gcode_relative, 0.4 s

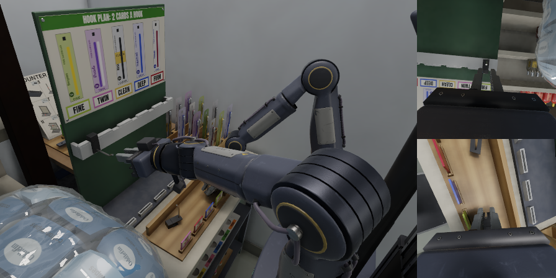R 437 -108 56, 30 22 -93, 95 -20 25, 14. L 557 145 312, 94 1 -34, -1 100 -1, 17. Base. Camera 124 518 721, 39 -75 -54, -86 -50 8

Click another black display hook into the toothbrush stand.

T1 G91 G1 X0.1 Y-0.3 Z0.6 A0.0 B0.0 C0.0 S0.5
